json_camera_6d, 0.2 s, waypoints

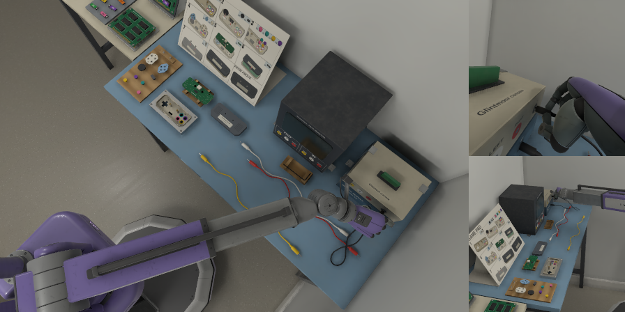R 450 189 946, 61 12 79, 68 43 -59, 0, tips 16 37 105, 19 56 103, 7 32 70, -8 29 64, -17 31 57. Base. Camera 1056, -2 -30 -95
{"arm": {"position": [0.450, 0.189, 0.946], "rotation": [0.408, -0.896, -0.175, 0.682, 0.427, -0.594], "gripper": 0.000, "thumb": [0.016, 0.037, 0.105], "index": [0.019, 0.056, 0.103], "middle": [0.007, 0.032, 0.070], "ring": [-0.008, 0.029, 0.064], "little": [-0.017, 0.031, 0.057]}, "base": [0.000, 0.000, 0.000]}

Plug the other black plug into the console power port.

{"arm": {"position": [0.457, 0.182, 0.950], "rotation": [0.409, -0.896, -0.172, 0.683, 0.425, -0.593], "gripper": 0.000, "thumb": [0.021, 0.060, 0.086], "index": [0.024, 0.036, 0.085], "middle": [0.007, 0.032, 0.071], "ring": [-0.008, 0.029, 0.063], "little": [-0.017, 0.031, 0.057]}, "base": [0.000, 0.000, 0.000]}
